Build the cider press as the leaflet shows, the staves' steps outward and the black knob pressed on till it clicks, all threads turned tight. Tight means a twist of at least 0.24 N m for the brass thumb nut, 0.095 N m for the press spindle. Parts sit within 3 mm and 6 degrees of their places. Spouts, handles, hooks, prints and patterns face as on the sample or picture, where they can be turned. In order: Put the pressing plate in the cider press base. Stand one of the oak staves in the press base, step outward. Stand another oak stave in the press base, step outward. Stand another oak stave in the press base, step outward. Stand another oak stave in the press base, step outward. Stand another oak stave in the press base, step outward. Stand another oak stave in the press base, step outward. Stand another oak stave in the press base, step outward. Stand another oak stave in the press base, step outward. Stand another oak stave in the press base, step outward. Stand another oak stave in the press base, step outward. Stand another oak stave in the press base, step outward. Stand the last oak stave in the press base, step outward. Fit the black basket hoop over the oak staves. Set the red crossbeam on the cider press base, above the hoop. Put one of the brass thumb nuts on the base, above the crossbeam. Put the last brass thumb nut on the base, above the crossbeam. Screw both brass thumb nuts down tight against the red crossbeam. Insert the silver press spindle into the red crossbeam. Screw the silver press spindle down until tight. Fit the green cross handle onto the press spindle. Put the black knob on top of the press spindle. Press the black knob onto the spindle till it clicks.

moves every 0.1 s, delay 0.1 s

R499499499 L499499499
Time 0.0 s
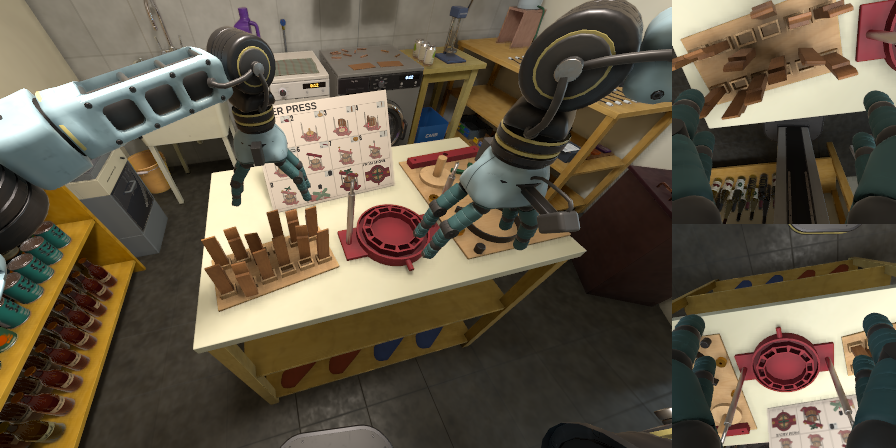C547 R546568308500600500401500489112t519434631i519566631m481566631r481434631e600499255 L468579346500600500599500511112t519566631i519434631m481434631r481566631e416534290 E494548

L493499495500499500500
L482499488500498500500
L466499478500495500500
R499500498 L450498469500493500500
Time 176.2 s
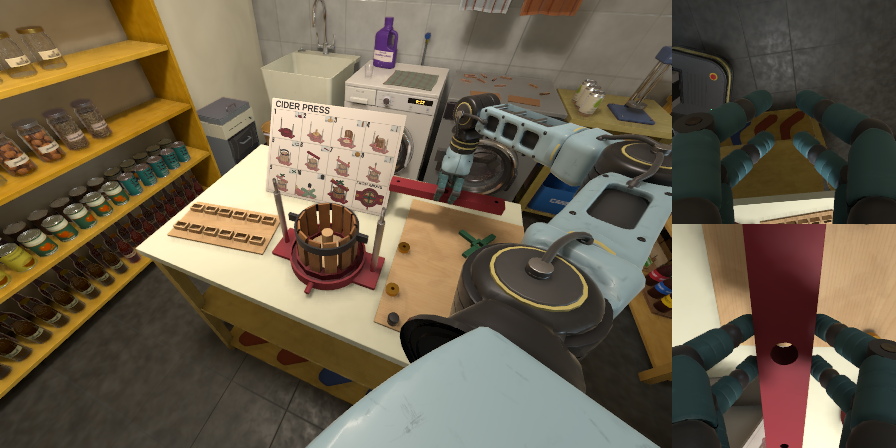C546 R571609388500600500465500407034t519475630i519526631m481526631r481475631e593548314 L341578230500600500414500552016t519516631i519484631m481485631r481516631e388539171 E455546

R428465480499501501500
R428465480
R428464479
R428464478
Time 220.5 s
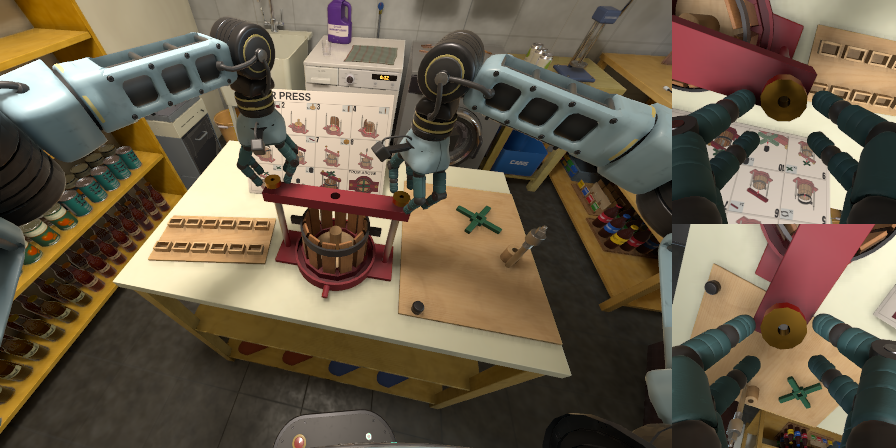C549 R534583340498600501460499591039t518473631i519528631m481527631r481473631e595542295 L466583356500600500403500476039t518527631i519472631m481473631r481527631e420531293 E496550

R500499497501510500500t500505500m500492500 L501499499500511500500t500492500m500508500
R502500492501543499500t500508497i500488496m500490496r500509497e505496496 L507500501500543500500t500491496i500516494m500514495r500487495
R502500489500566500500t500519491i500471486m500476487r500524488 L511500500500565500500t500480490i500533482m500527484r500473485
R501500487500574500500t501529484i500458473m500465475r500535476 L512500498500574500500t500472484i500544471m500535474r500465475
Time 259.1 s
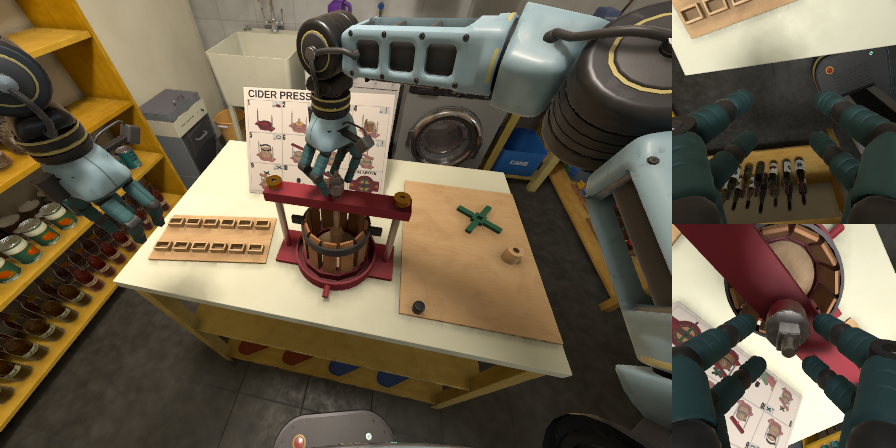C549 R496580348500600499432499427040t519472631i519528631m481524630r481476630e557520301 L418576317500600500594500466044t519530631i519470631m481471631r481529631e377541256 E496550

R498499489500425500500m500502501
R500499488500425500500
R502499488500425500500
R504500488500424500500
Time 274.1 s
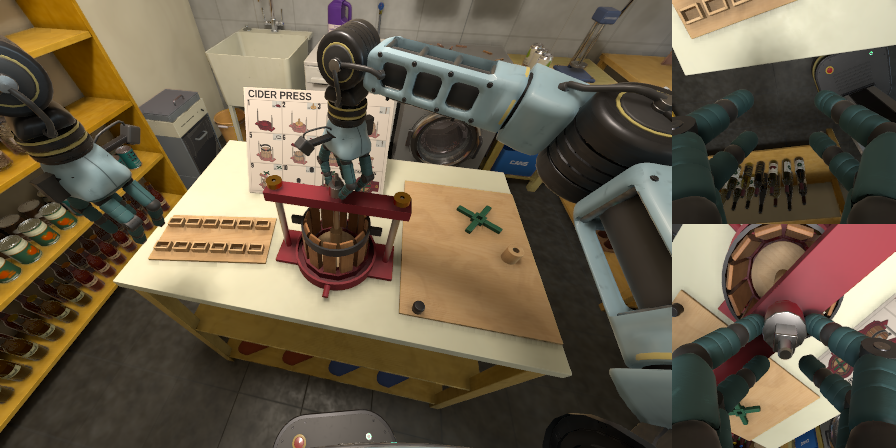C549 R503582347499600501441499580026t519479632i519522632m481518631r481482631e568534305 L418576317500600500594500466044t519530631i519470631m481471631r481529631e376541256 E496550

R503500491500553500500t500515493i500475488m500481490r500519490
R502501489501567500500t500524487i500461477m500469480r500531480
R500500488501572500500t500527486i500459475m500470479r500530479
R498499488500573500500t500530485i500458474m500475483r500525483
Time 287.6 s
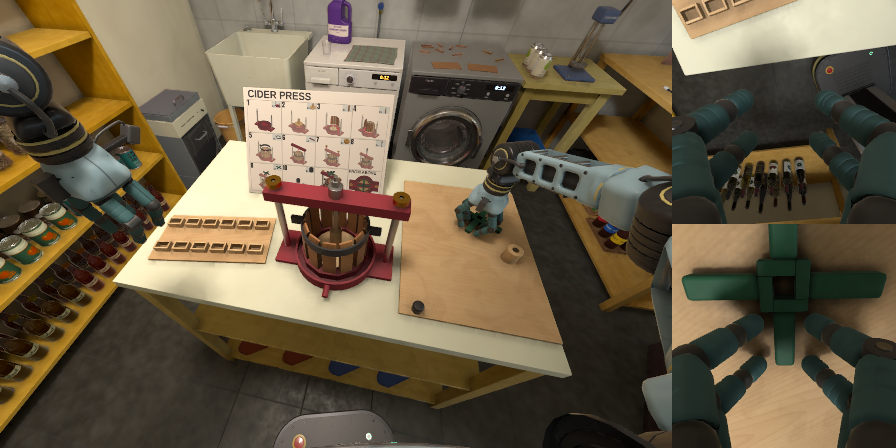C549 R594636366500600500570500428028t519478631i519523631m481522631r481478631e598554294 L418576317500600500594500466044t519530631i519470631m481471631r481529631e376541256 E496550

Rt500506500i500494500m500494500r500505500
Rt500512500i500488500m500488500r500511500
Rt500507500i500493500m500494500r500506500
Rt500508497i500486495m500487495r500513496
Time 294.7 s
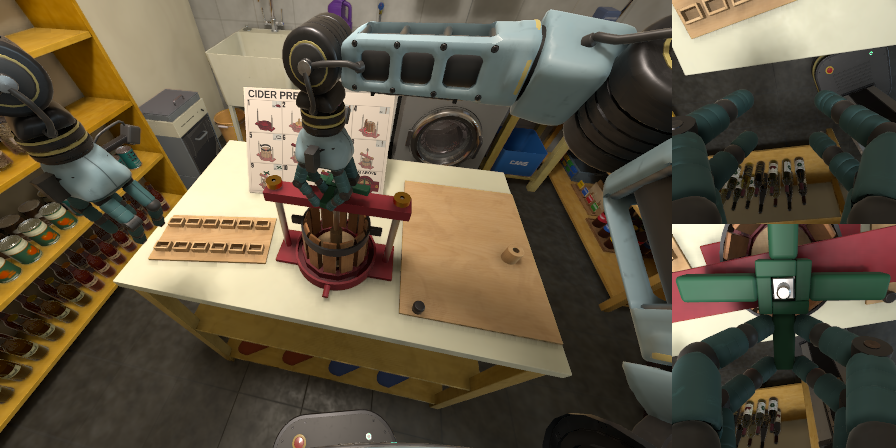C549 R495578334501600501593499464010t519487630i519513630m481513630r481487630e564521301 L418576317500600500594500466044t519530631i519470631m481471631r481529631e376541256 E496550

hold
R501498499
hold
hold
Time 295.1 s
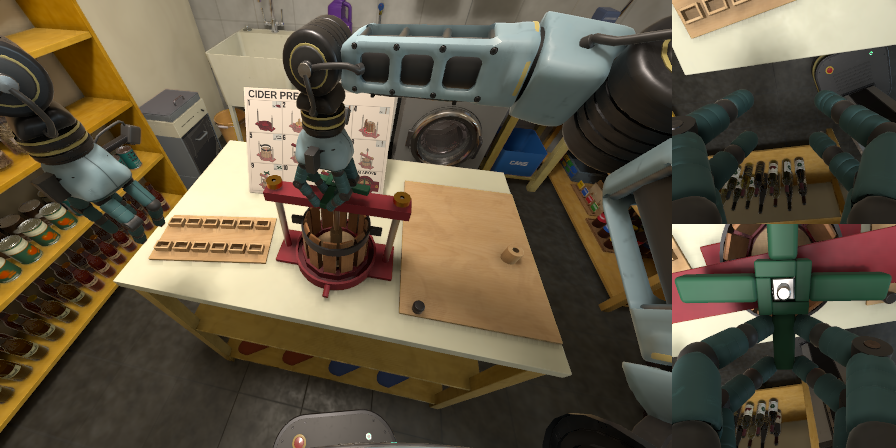C549 R495578334501600501593499464010t519487630i519513630m481513630r481487630e564521301 L418576317500600500594500466044t519530631i519470631m481471631r481529631e377541256 E496550

hold
hold
hold
R503499498500495500500
R505499498500491500500
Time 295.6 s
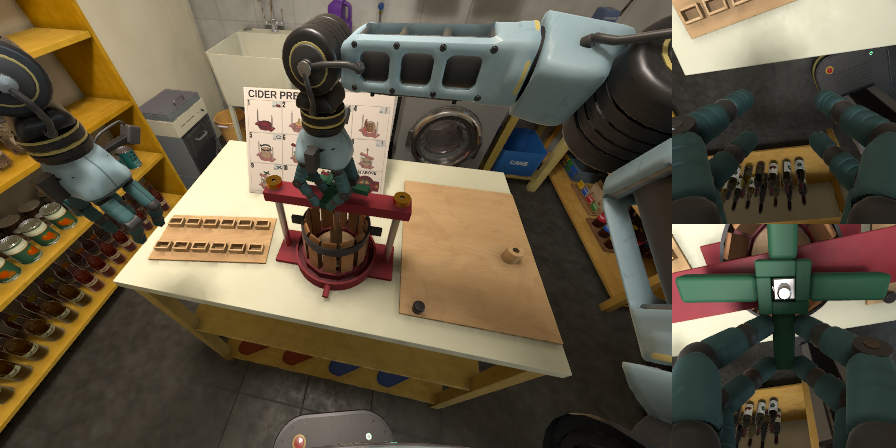C549 R495578334501600501593499464010t519487630i519513630m481513630r481487630e564521301 L418576317500600500594500466044t519530631i519470631m481471631r481529631e376541256 E496550

hold
R504499498501495500500
hold
R501500498t500512495i500479490m500478489r500522489
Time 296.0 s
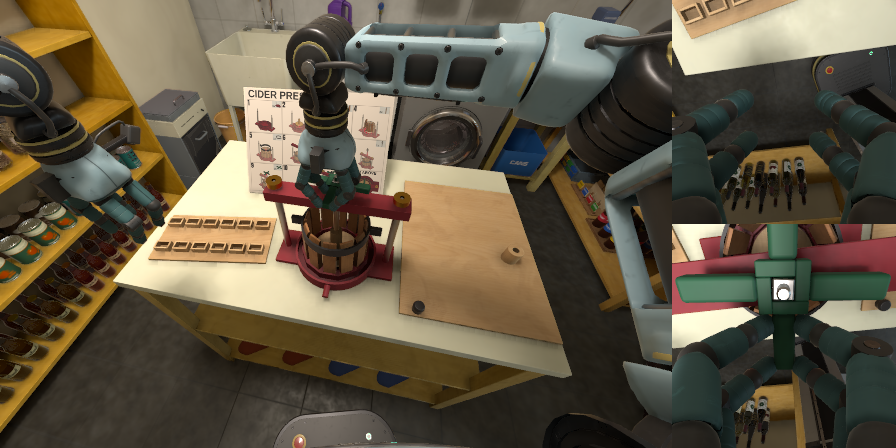C549 R496578334501600501596499471010t519487630i519513630m481513630r481487630e565521301 L418576317500600500594500466044t519530631i519470631m481471631r481529631e376541256 E496550

R501500499500500500500t500504498i500493497m500492497r500508497
Rt500499500i500501500m500501500r500499500
Rt500497500i500503500m500503500r500497500
Rt500495500i500505500m500505500r500495500
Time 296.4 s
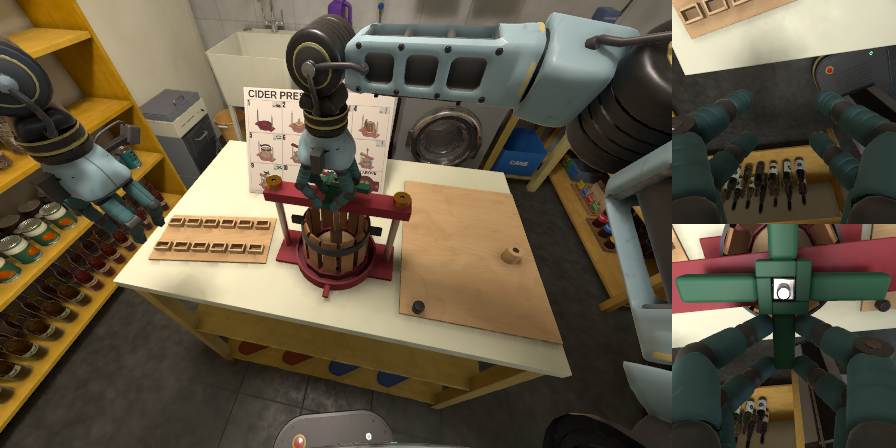C549 R496578334501600501596499472013t519485630i519515630m481515630r481485630e565521301 L418576317500600500594500466044t519530631i519470631m481471631r481529631e376541256 E496550

Rt500493500i500506500m500506500r500493500
Rt500495501m500506501
Rt500497501r500496501
R501497498t500494501i500507501m500507501r500494501
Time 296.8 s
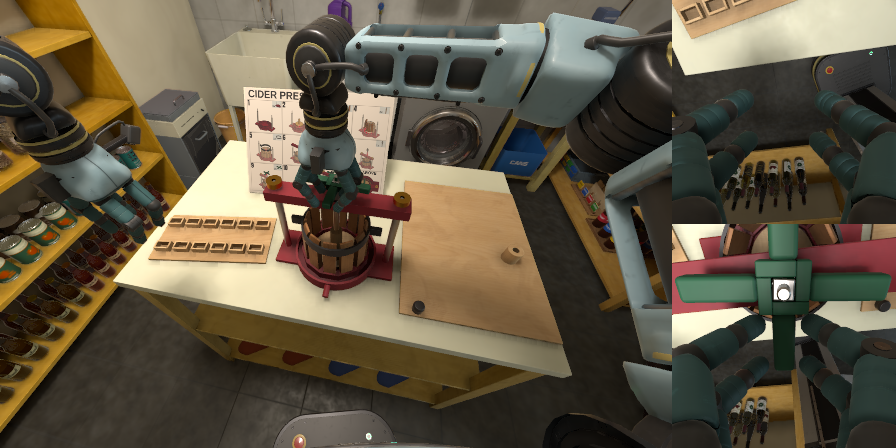C549 R496578334501600501596499472025t519479630i519521631m481521631r481479630e565522301 L418576317500600500594500466044t519530631i519470631m481471631r481529631e376541256 E496550

R501487499
R504476497m500504500
R517474489i500502500
R532481478500501501500
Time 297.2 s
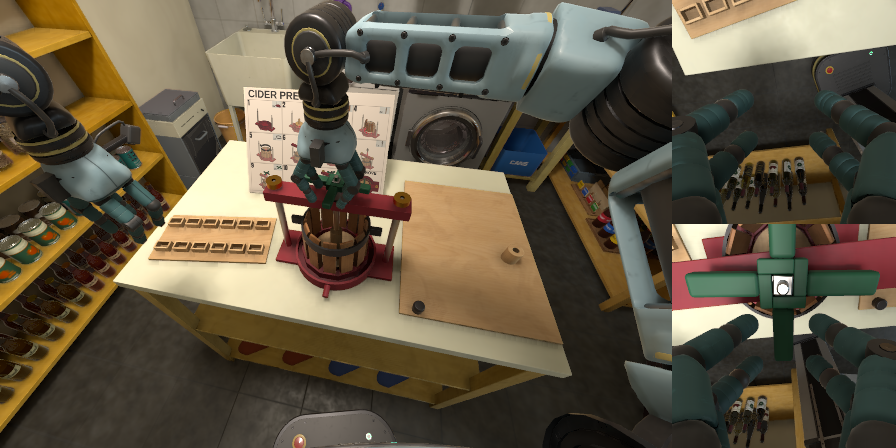C549 R496574334501600501596499472036t519474631i519526631m481526631r481474631e565520300 L418576317500600500594500466044t519530631i519470631m481471631r481529631e377541256 E496550

R550498467r500499500
R562512461499502501500
R568522457499502500500e569510474
R569526455499502500500e569514467
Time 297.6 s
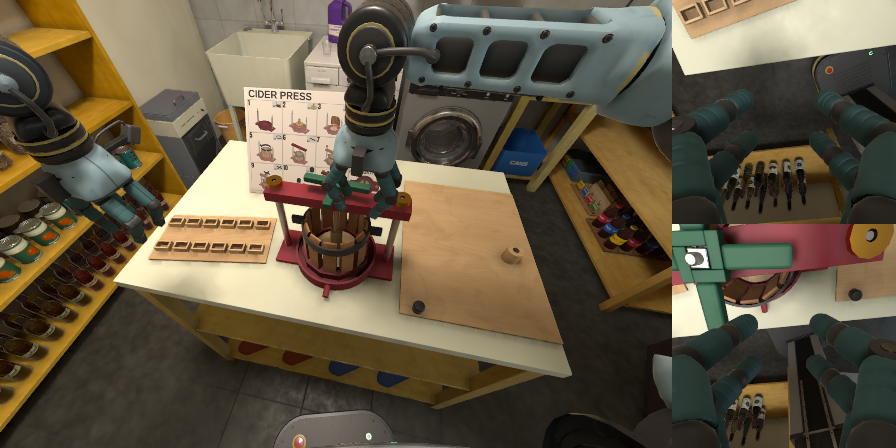C549 R511573324500600502596501470037t519473631i519526631m481526631r481474631e580519296 L418576317500600500594499466044t519530631i519470631m481471631r481529631e377541256 E496550

R568528455499502500500
R565532455498502500500
R558543460498502500500
R548556467498502499500
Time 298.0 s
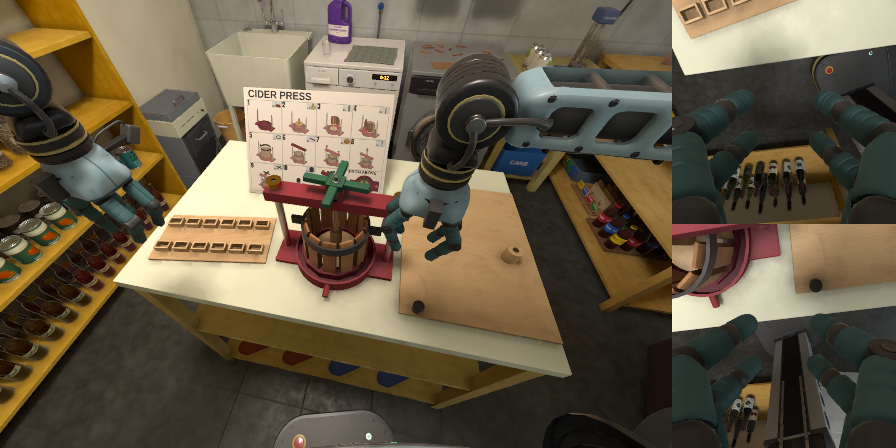C549 R533582310499600501595501468037t519473631i519526631m481526631r481473631e603525284 L418576317500600500594499466044t519530631i519470631m481471631r481529631e376541256 E496550

R531569478
R517577488e511528496
R506581494e499523509
R502578497
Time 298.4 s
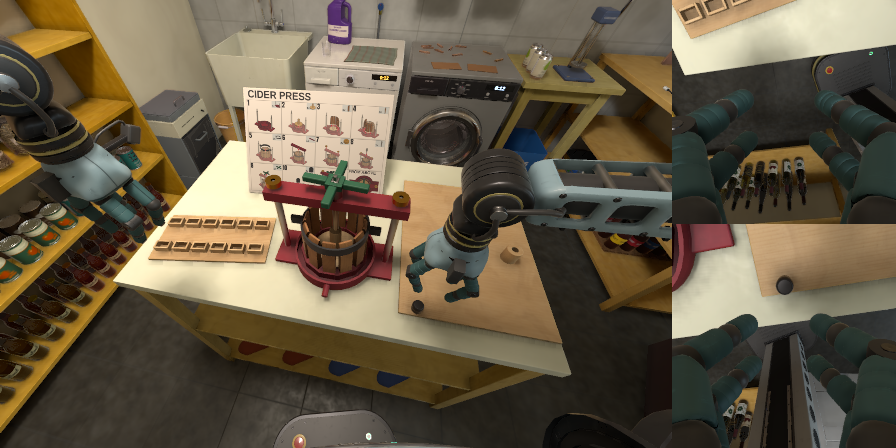C549 R543605304500600500594500467037t519473631i519527631m481527631r481473631e613537276 L418576317500600500594500466044t519530631i519470631m481471631r481529631e376541256 E496550

R500566497
R500550497
R500530498
hold
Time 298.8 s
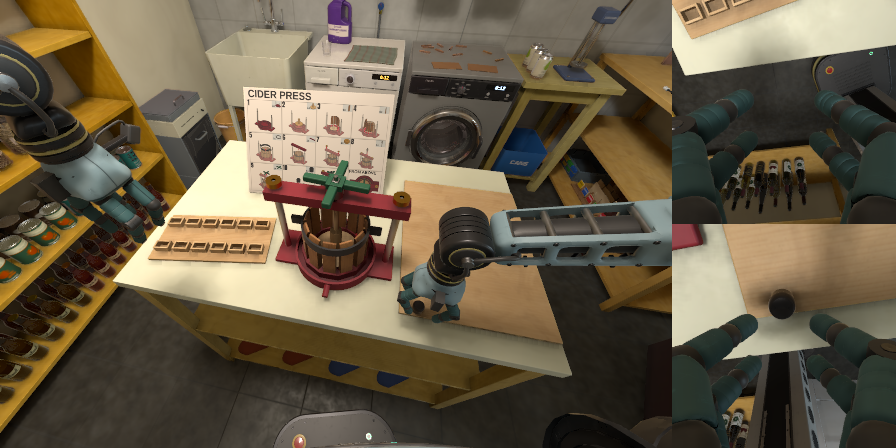C549 R543626303500600499594500467037t519473631i519527631m481527631r481473631e612543280 L418576317500600500594500466044t519530631i519470631m481471631r481529631e376541256 E496550

hold
hold
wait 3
R499500500
hold
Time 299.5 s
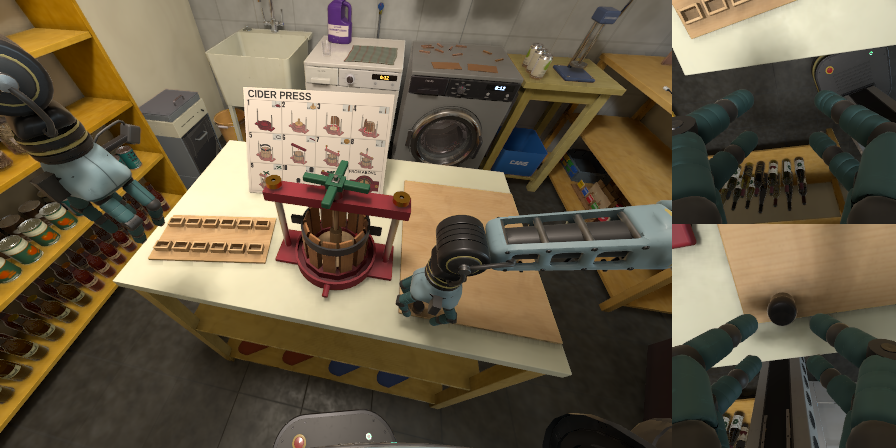C549 R543628303500600500594500467037t519473631i519527631m481527631r481473631e611544281 L418576317500600500594500466044t519530631i519470631m481471631r481529631e376541256 E496550

hold
R500499499
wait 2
R500507499
R500514499500501500500
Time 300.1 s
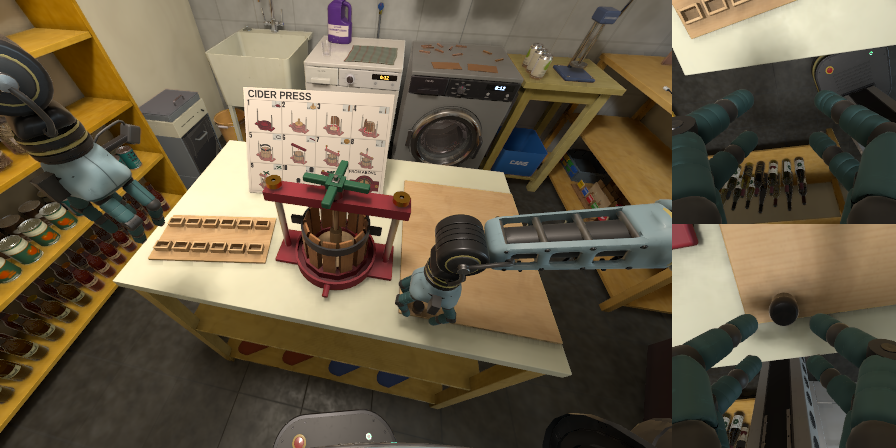C549 R543628303500600500594500467037t519473631i519527631m481527631r481473631e611544282 L418576317500600500594500466044t519530631i519470631m481471631r481529631e376541256 E496550

R500520499
R501520499
R501514499
hold
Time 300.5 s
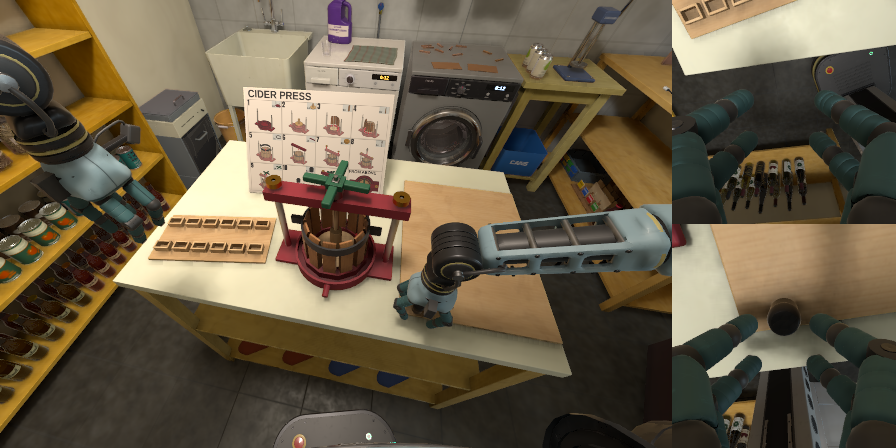C549 R543633303500600500594500466037t519473631i519527631m481527631r481473631e610546283 L418576317500600500594500466044t519530631i519470631m481471631r481529631e376541256 E496550

R500502498501500500500
Rt500506500i500494500m500494500r500506500
Rt500512500i500488500m500488500r500512500
Rt500512500i500488500m500488500r500512500
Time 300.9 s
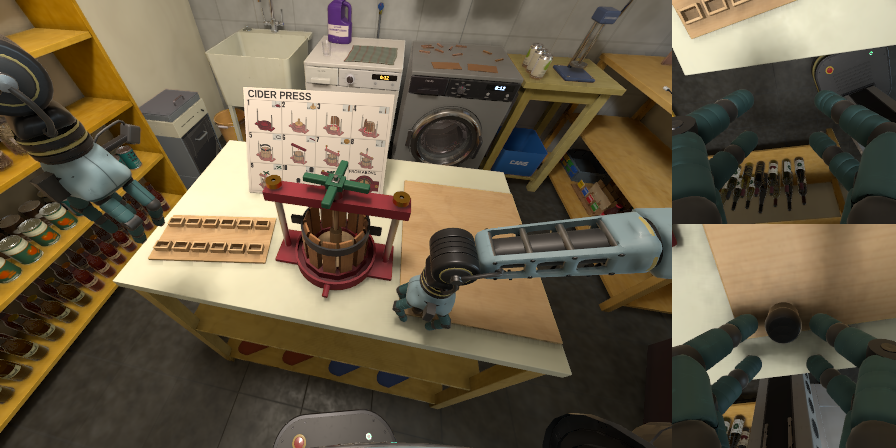C549 R543635303500600500594500466035t519474631i519526631m481526631r481474631e609547284 L418576317500600500594500466044t519530631i519470631m481471631r481529631e376541256 E496550

Rt500509500i500491500m500491500r500509500
Rt500509496i500484493m500486494r500514494
Rt500519489i500468482m500473484r500527484
Rt500527483i500458471m500466475r500534475
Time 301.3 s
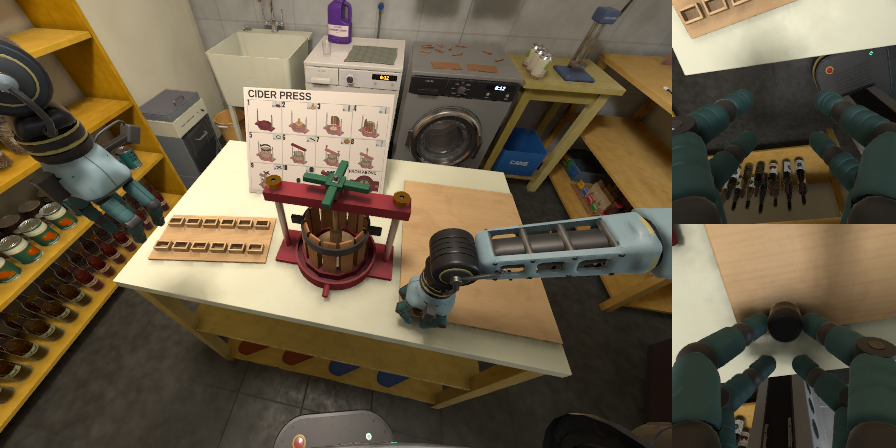C549 R543635303500600500594500466021t519483632i519520632m481513631r481487631e609547284 L418576317500600500594500466044t519530631i519470631m481471631r481529631e376541256 E496550

Rt500526485i500461474m500474481r500526481
Rt500528486i500459473m500474481r500526481
hold
hold
R501486500
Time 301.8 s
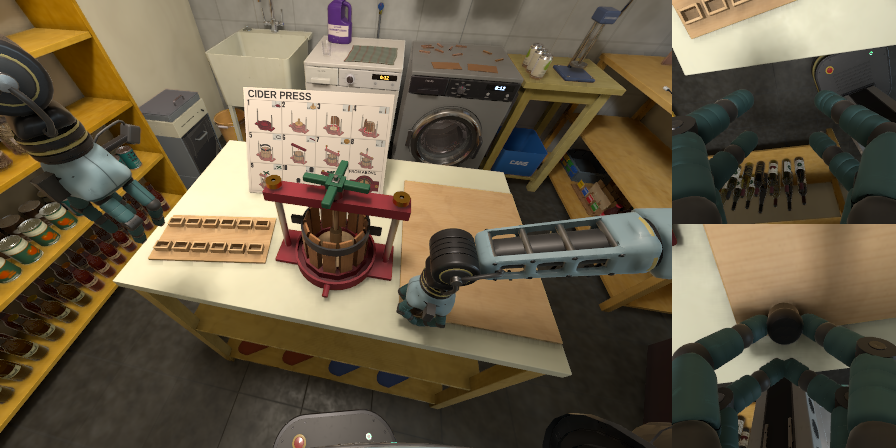C549 R543635303500600500594500466018t519484630i519518631m481505626r481495626e609547284 L418576317500600500594500466044t519530631i519470631m481471631r481529631e376541256 E496550

R501471500
R500450499
R499435499
R496424500
